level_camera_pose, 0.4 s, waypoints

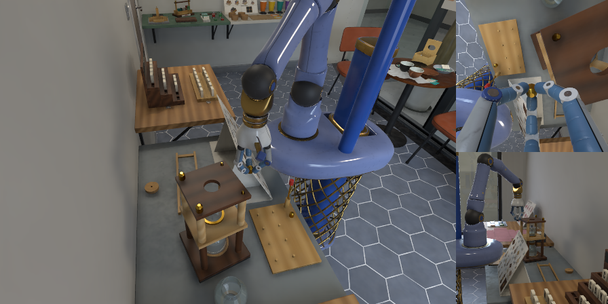R 69 496 526, 0 100 -1, -91 0 40, 12, tips 0 -14 146, 11 7 146, -13 7 146. Base. Camera 815, 1 64 77, 100 -2 0
R517624382500600499409500540012t500500500i500500500m500500500 B500500500

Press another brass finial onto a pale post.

R499617387499600500409499540000t500510495i487492492m512493493
